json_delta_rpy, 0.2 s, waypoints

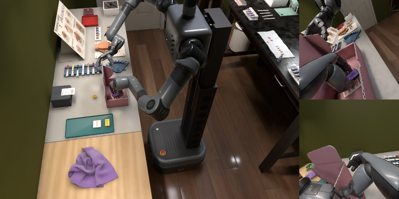R 502 -119 153, 1 87 -50, 100 3 7, 60, tips 17 7 123, 27 83 124, 6 83 123, -15 79 121. L 439 -21 32, 0 0 -100, -32 95 -1, 17, tips 16 -28 123, 25 -62 125, 6 -61 125, -14 -59 121. Base. Camera 436 1072 1218, -12 -64 -76, -99 17 1

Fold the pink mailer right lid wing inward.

{"right": {"position": {"x": 0.4, "y": -27.2, "z": -2.2}, "rotation": {"roll": -0.5, "pitch": -0.5, "yaw": 0.5}, "grip": 0.54, "thumb": {"thumb_x": 0.0, "thumb_y": 6.0, "thumb_z": 0.0}, "index": {"index_x": -0.3, "index_y": -3.3, "index_z": 1.6}, "middle": {"middle_x": 0.0, "middle_y": -2.3, "middle_z": 1.3}, "ring": {"ring_x": -0.4, "ring_y": 0.7, "ring_z": 0.0}}, "left": {"position": {"x": -0.7, "y": 1.2, "z": -5.1}, "rotation": {"roll": 0.0, "pitch": 0.2, "yaw": 0.1}, "grip": 0.03, "thumb": {"thumb_x": 1.6, "thumb_y": -13.4, "thumb_z": -3.6}, "index": {"index_x": -0.4, "index_y": 6.0, "index_z": -2.1}, "middle": {"middle_x": 0.0, "middle_y": 2.3, "middle_z": -0.9}, "ring": {"ring_x": 0.0, "ring_y": 2.1, "ring_z": -0.5}}}
